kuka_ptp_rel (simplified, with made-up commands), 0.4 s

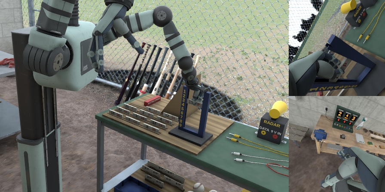R joints 170 -14 -36 99 15 -68 101, 398 -426 600, 48 -6 -88, -70 -63 -33, 81, tips 13 -10 103, 18 89 104, 3 90 105, -11 90 102. L joints 117 12 6 91 42 -1 42, 531 387 201, -6 4 -100, -44 -90 -1, 2, tips 13 -30 104, 21 -45 105, 3 -45 104, -11 -44 102. Torso joints 821. Base. Camera 599 -1021 766, -21 90 -37, 96 26 7

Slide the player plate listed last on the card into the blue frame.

R: PTP_REL {A1 -0.05, A2 0.02, A3 0.01, A4 -0.05, A5 0.01, A6 -0.01, A7 0.02}
L: PTP_REL {A1 -13.21, A2 -0.88, A3 0.42, A4 -9.41, A5 -2.34, A6 2.98, A7 2.29}
L: GRIP(0.0)
